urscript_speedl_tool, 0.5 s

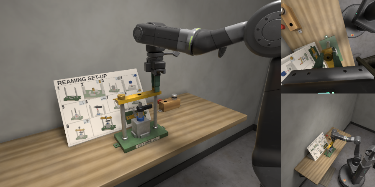R 57 213 634, 0 100 0, 23 0 -97, 29. Base. Camera 435, -1 35 94, 100 4 0

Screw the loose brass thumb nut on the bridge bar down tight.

speedl(in_tool([0.000, 0.000, 0.000, 0.00, -0.01, 0.43]), a=5)
rq_move(165)
set_base([0.000, 0.000, 0.000])
